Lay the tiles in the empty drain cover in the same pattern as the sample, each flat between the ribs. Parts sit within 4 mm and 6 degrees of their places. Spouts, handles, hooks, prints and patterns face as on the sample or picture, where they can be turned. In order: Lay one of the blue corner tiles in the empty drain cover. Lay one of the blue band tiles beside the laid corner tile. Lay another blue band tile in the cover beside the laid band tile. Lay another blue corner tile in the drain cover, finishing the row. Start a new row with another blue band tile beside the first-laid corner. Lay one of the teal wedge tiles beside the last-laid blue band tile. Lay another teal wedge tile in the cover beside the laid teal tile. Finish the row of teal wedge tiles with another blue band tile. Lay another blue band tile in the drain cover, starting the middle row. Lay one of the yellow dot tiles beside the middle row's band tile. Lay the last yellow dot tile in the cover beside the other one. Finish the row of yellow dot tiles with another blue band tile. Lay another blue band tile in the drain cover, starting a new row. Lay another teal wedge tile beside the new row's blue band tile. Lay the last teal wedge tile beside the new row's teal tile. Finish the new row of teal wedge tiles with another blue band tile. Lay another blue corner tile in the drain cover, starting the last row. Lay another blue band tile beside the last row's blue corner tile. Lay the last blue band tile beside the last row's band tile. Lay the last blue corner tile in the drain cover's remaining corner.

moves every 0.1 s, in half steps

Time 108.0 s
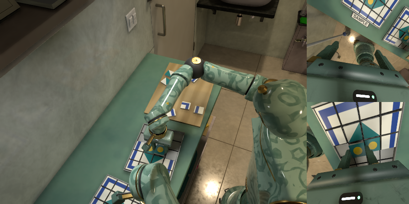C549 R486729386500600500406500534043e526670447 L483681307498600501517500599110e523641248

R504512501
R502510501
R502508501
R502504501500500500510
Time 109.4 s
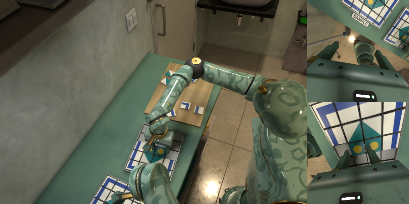C549 R486731387500600500405500532052e527671448 L483681307498600501517500599110e523641248

R515472550500488500500
R523476575500482500500
R527478595500476500500
R529482604500474500500
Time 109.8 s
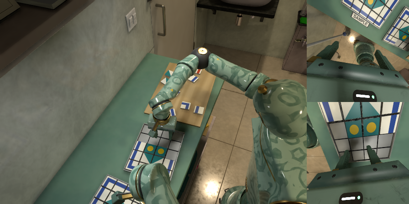C549 R490725402500600499402500520052e535667460 L483681307498600501517500599110e523641248

R529490606500476500500
R529500606501476498500
R528510601502474499500
R525514590502478501500
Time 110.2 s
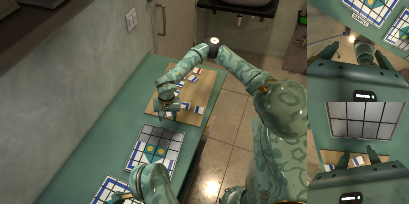C549 R495725425500600499400500501052e550666474 L483681307498600501517500599110e523641248

R523514573500482500500
R516512554501488498500
R511512536502492499500
R505508520502496501500
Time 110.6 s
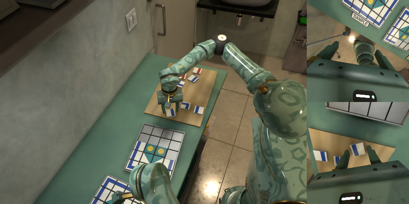C549 R499728437500600500400500491052e558668480 L483681307498600501517500599110e523641248

hold
hold
hold
hold
